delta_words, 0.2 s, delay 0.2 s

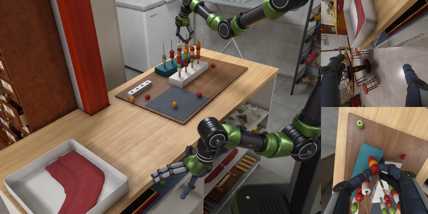R 116 696 1769, 15 98 -13, 93 -18 -32, 14, tips 0 -15 144, 12 17 146, -12 16 146. L -12 759 657, -78 60 -20, 58 80 15, 126, tips 0 75 145, 12 -74 147, -12 -74 147. Base. Camera 861, -3 56 83, 100 6 0

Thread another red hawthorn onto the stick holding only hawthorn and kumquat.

R right 1 down 3 tipaway 0 close 1t500500500i500500500 L left 1 away 1 B500500500
